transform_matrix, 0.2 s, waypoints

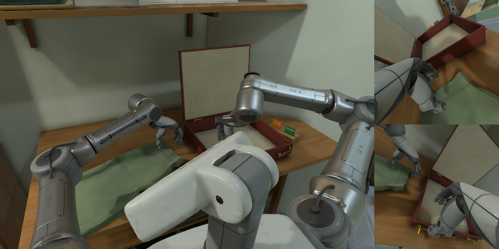R 516 -251 153, 0 0 -100, 98 -17 0, 69, tips 12 9 134, 25 93 136, 7 94 136, -11 94 131. L 695 -86 64, 0 2 -100, -25 97 2, 69, tips 12 -8 134, 25 -94 135, 6 -93 135, -11 -94 132. Base. Camera -101 115 659, 81 -28 -52, -32 -95 1
right matrix: 0.173 0.985 -0.003 0.516 0.985 -0.173 0.003 -0.251 0.003 -0.003 -1.000 0.153; gripper: 0.069; thumb: 0.012 0.009 0.134; index: 0.025 0.093 0.136; middle: 0.007 0.094 0.136; ring: -0.011 0.094 0.131
left matrix: -0.968 -0.251 -0.005 0.695 -0.251 0.968 0.016 -0.086 0.001 0.017 -1.000 0.064; gripper: 0.069; thumb: 0.012 -0.008 0.134; index: 0.025 -0.094 0.135; middle: 0.006 -0.093 0.135; ring: -0.011 -0.094 0.132
base: 0.000 0.000 0.000

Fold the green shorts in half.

right matrix: 0.170 0.985 -0.004 0.515 0.985 -0.170 0.003 -0.251 0.002 -0.005 -1.000 0.153; middle: 0.007 0.093 0.136; ring: -0.011 0.095 0.131
left matrix: -0.968 -0.252 -0.006 0.694 -0.252 0.968 0.019 -0.087 0.001 0.020 -1.000 0.044; thumb: 0.012 -0.009 0.134; index: 0.025 -0.093 0.135
